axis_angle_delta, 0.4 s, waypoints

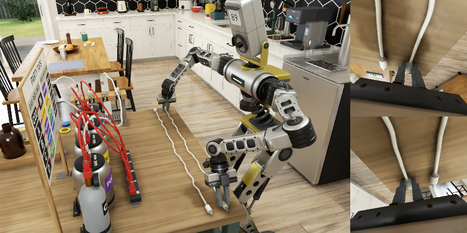R 325 -476 776, -3 -42 -91, 100 -6 0, 16. L 372 392 776, 2 41 -91, -100 6 0, 16. Base. Camera 789 1084 1535, -29 -85 -45, -94 33 -2

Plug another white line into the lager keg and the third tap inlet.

right position: 0.0 0.0 0.4; rotation: -0.77 0.24 0.59 0.8; gripper: 0.0
left position: -0.1 -0.2 0.6; rotation: 0.80 -0.06 0.60 0.7; gripper: 0.0
